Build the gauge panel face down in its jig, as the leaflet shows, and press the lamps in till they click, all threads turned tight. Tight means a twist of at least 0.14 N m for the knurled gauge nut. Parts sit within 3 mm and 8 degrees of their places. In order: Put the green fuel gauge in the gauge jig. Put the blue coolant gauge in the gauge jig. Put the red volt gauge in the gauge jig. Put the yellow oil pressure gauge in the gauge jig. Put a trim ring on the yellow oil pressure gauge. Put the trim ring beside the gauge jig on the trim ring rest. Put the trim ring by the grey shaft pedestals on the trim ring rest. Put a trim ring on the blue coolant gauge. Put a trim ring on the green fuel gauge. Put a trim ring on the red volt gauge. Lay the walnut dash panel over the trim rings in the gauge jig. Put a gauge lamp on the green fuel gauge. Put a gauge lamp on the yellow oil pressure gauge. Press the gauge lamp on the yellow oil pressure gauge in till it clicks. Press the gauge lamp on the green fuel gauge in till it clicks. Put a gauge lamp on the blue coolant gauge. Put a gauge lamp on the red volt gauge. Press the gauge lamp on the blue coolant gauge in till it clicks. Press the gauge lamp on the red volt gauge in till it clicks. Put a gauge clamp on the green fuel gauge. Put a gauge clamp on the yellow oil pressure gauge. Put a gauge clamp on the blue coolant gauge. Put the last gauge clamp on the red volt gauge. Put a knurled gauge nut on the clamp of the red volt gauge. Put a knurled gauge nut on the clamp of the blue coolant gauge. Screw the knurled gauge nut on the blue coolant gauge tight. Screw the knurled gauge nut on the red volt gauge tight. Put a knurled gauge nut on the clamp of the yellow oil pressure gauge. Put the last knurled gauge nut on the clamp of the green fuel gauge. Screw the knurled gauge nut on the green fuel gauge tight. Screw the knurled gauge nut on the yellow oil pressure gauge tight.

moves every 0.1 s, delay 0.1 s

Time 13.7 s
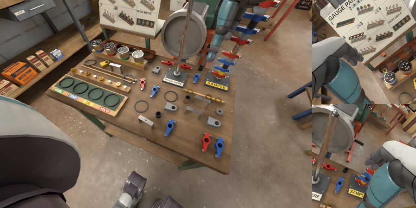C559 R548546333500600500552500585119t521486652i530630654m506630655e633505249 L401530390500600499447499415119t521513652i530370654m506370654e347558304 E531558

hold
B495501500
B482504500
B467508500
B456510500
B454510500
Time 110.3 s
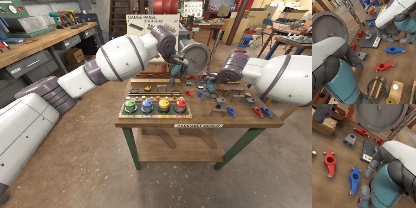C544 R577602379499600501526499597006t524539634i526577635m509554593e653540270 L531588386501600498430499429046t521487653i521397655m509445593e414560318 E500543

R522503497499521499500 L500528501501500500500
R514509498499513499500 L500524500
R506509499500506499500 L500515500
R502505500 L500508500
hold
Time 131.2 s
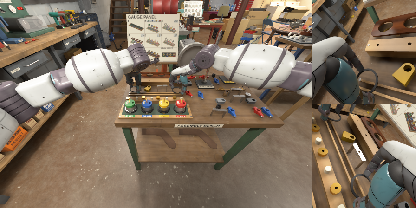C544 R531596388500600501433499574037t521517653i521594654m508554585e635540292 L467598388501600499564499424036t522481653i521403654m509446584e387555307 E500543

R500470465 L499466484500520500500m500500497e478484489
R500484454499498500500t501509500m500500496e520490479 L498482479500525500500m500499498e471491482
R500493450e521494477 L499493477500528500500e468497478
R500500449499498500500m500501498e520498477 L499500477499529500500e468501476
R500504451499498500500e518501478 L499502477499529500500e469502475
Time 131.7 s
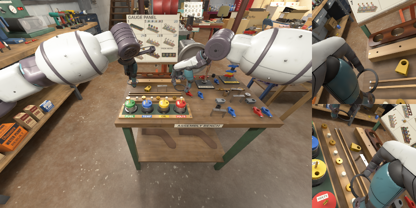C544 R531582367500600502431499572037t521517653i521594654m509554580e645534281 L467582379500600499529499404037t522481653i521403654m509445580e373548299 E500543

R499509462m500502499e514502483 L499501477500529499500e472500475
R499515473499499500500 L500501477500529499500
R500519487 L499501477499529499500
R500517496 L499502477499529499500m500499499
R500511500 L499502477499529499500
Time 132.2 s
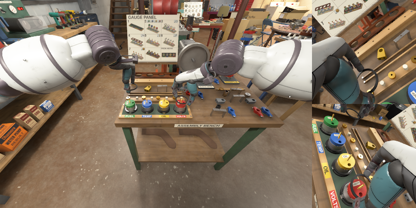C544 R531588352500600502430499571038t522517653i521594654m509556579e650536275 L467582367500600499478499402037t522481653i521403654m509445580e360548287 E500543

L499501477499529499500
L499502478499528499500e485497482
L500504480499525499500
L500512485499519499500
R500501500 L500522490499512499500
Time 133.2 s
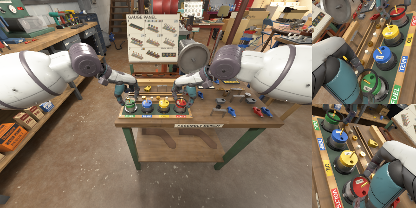C544 R531590352500600501430499571038t522517653i521594654m509556579e650537275 L466592354500600499430499429037t522481653i521403654m509444579e352552276 E500543

hold
R499503502 L500502498
R499505503 L500504496
R499507502 L500506496
R499507501 L500507498
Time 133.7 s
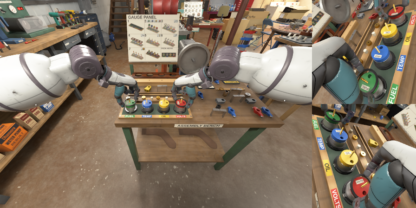C544 R531592353500600501430499571038t522517653i521594654m509556579e649537276 L466593352500600499430499429037t522481653i521403654m509444579e352553276 E500543

R500508500 L500509500
R500509501 L500510500
R500511500 L500512500
R500513500 L500513500
R500515500 L500515500
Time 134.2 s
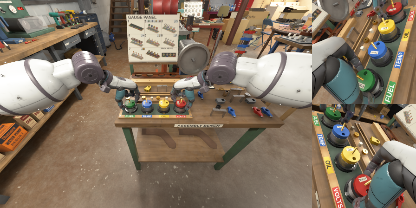C544 R531597353500600501430499571037t522518653i522594654m509556579e649540276 L466599352500600498430499429037t522481653i521403654m509444579e352555275 E500543

R500513501e500502500 L500513501e499502498
R500508500t501507499i501492499 L500507500
Rt501508499 L500502500
hold
hold
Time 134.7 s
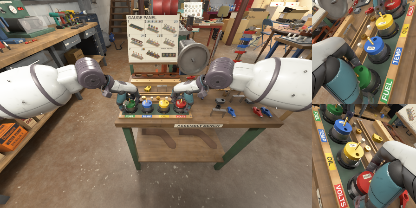C544 R531600353500600501430499571032t522521653i522591654m509556579e649540276 L466603352500600499430499429037t522481653i521403654m509444579e351556275 E500543

hold
hold
R500500500500500500500
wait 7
Rt500504500i500496500
Rt500501500i500499500
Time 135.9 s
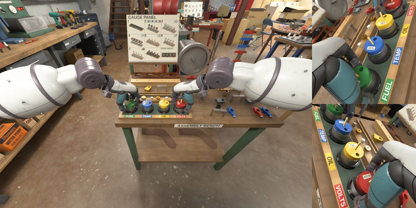C544 R531600353500600501430500571032t522521653i522591654m509556579e649540276 L466603352500600499430499429037t522481653i521403654m509444579e351556275 E500543

Rt500499500i500501500
hold
Rt500499500
Rt500499500i500501500
Rt500496500i500503500
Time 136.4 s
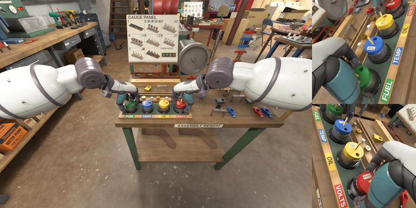C544 R531600353500600501430500571035t522519653i522593654m509556579e649540276 L466603352500600499430499429037t522481653i521403654m509444579e351556275 E500543

Rt500492500i500509500m500499505
Rt500491500i500509500m500500507
Rt500496500m500500507
Ri500503500m500500507
Rt500501500m500499506
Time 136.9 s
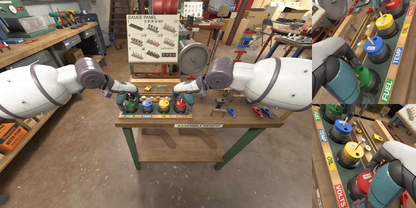C544 R531600353500600501430499571048t522511653i522602654m508556586e649540276 L466603352500600499430499429037t522481653i521403654m509444579e351556275 E500543

Rt500501500m500499505
hold
Rm500500502
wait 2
Lt500494500i501506500
Lt500498500i500502500
Lt500501500i500499500
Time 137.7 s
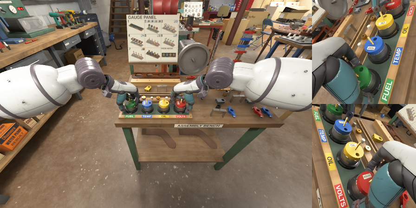C544 R531600353500600501430499571047t522512653i522603654m508554593e649540276 L466603352500600499430499429038t521481653i521403654m509444579e351556275 E500543

hold
Lt500501500i500499500
Lt500501500i500499500
Lt500503500i500497500
hold
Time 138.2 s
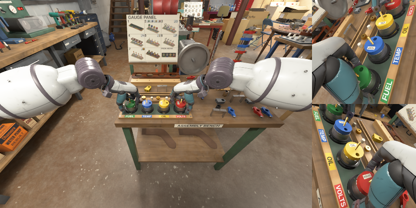C544 R531600353500600501430499571047t522512653i522603654m508554593e649540276 L466603352500600499430499429041t521483653i521401654m509444579e351556275 E500543

Lm500501503
Lm500500507
R500498500 L500497500t500497500i500503500m500501514
R500490500 L500486500t500493500i500506500
R500480501500500501500 L500473500t500490500i501509500
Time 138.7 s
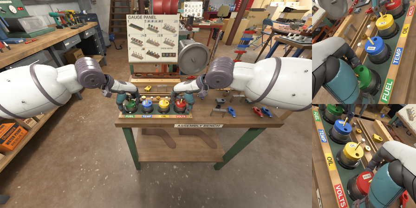C544 R531599353500600501430499571047t522512653i522603654m508554593e649540276 L466601352500600498430499429039t521483653i521401654m509446592e351555275 E500543

R501467502 L500459501t500496500i501505500
R503461506500502500500 L501452506501501500500t500497500i501504500
R507463519500507500500e497483505 L507456519502505501500t500497500i500503500e510481518
R511472531500511500500e494485508 L513466532503508501500e518486526
R515485541499513500500e491490511 L518482544504511502500i500503500m500500499
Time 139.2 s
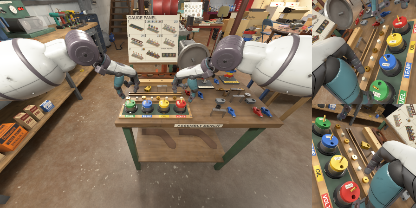C544 R533582359499600501434499575047t522512653i522603654m508555593e649535277 L468581358500600501426501432029t521476653i522408654m509445593e354549280 E500543

R516495545499514500500 L520494550506512502500i500501500m499500500
R515499543500514500500 L520500551506513502500t500498500i500501500
R513501538501513500500 L520501550506513502500t500494499i500505499m500500498
R510500528501510500500 L520500551507513502500t499500500i500500501m501500500
R507500518501507500500 L521500551507512502500t500502500i500499500m500500501
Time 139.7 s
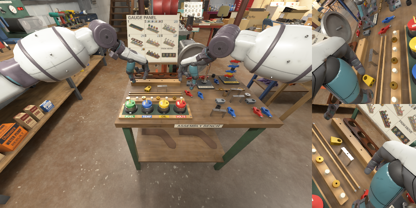C544 R540580379499600500454500589047t522512653i522603654m508555593e644533283 L478579384498599510413503451022t521471653i522412654m508445592e370549296 E500543

R504500509 L520501551507512502500e538499528
Re500497501 L520500551507513502500e541498527
L520500551507513502500e543496526
L521500550507512502500
L520501550507512502500
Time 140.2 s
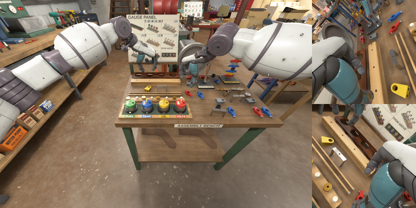C544 R541580383499600501458499591047t522512653i522603654m508555593e642532285 L490578414499597522403505474026t521474653i522410654m508445593e396548313 E500543

L520503550507512502500
L518508547507511502500
L516514540506510502500
L511521528505507502500
L507526517503504502500
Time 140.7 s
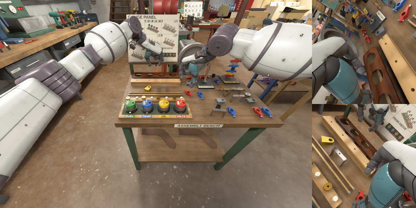C544 R541580382499600501458499591047t522512653i522603654m508555593e642532284 L498583435502595531400504494026t521474653i522410654m508445593e423547322 E500543

L502531509e511510500
L501531504e503512498
L500528501501500500500e499513498
L500522500
L500511500
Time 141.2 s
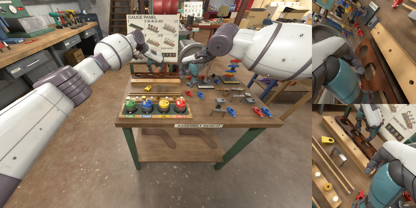C544 R541580383499600501458499591047t522512653i522603654m508555593e642532284 L499597438501594533400503495026t521474653i522410654m508445593e427552322 E500543

hold
hold
hold
hold
Rt500497500i501505501m500500506
Rt500489501i503513502m499505527
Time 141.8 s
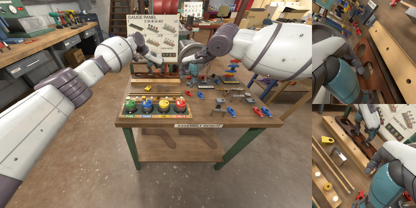C544 R541580383499600501458499591048t522511653i522605654m508554594e642532285 L499599438501594533400503495026t521474653i522410654m508445593e427553322 E500543

Rt500480500i506521500m497532552
Rt500479498i507519498m497562552
Rt500486498i505512498m499568530
Rm501538507
Rm501519500
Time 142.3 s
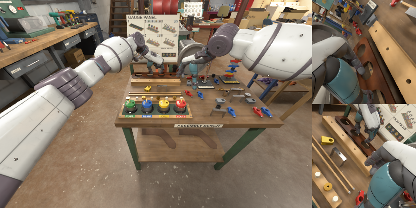C544 R541580383499600501458499591119t521486652i530630653m506623655e642532285 L499599438501594533400503495026t521474653i522410654m508445593e427553322 E500543

Rm500507499
Rm500505500
L499502500
L498507499501499501500
L498512499
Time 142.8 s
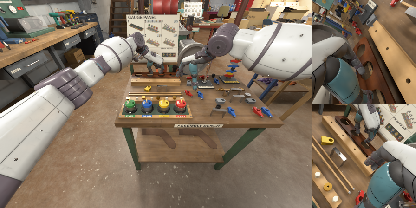C544 R541580383499600501458499591119t521486652i530630653m506630655e642532285 L499600438500594533400502495026t521474653i522410654m508445593e426554322 E500543

L499513499
L500511500
L500507500
hold
hold
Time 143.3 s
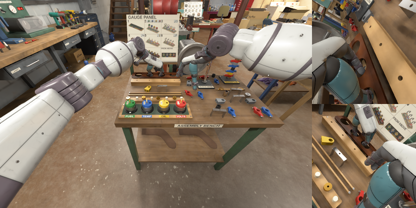C544 R541580382499600501458499591119t521486652i530630653m506630655e642532284 L499604438500594534400502494026t521474653i522410654m508445593e426556321 E500543

Lt500498500
Lt500495500i500503500
hold
Lt500496500i500503500
Lt500497500i500503500
Lt500497500i500503500
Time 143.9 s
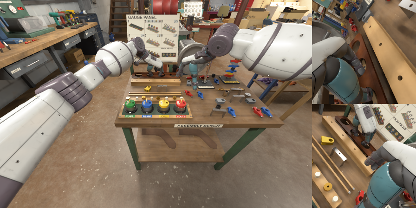C544 R541580383499600501458499591119t521486652i530630653m506630655e642532285 L499604438500594534400502494019t522469653i523413654m508445593e426556321 E500543

Lt500497500i500503500
Lt500496500i500503500
Lt500496500i500503500
Lt500501500i500499500
Lt501494499i501506499m500500498
Lt501487497i502513497m500501496
L500498500t501482495i502517495
L500490500m500500496
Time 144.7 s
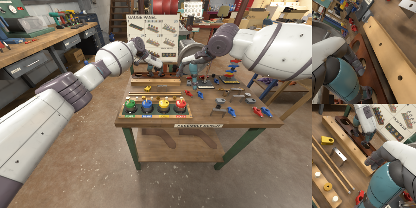C544 R541580383499600501458499591119t521486652i530630653m506630655e642532285 L499604438500594534400502494013t522465653i523418654m508446590e426556321 E500543

L500482498t501482495i502517496m500500496
L500481490m500500496
L500486480t501485496i502515496m500500496e474498495
L499493470t502483495i503517495m500500496e464503491
L499498465500500500500m500500496e463506489
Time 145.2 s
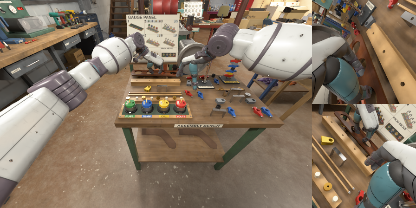C544 R541580382499600501458499591119t521486652i530630653m506630655e642532284 L499597432500594534400502494012t521464653i523418654m508446584e416555319 E500543

L499500466500501500500m500500496
L500501471m500499497
L500505482
L500507492
hold
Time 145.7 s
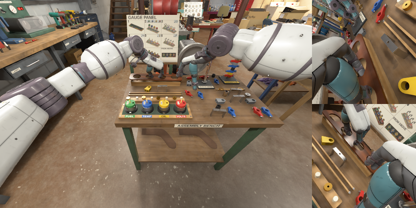C544 R541580383499600501458499591119t521486652i530630653m506630655e642532285 L499598418500594535400501495013t522464653i523418654m508445579e405559315 E500543

hold
Lt502484496m500499499
L500501500t501492498i501508498
Lt499500500i500500501m500501500
Lt500501500i500499500m500501501
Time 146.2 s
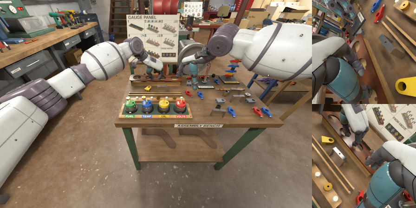C544 R541580383499600501458499591119t521486652i530630653m506630655e642532285 L499599418500594534400502495014t522465653i523418654m508444579e405559315 E500543

hold
Lt500500499i500499499
Lt500501500i500498500
Lt500505500i499494500m500500501
Lt500508500i499493500m500501507
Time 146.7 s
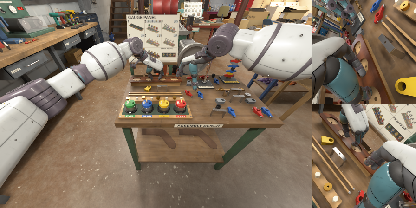C544 R541580383499600501458499591119t521486652i530630653m506630655e642532285 L499599418500594534400502495016t521467653i523416654m508445580e405559315 E500543

Lt501508500i499493500m500500507
Lt500503500i499498500m500500511
L500493500t500496501i500504501
L500482500i501508501
L500467500t500495500i501510500e499482503
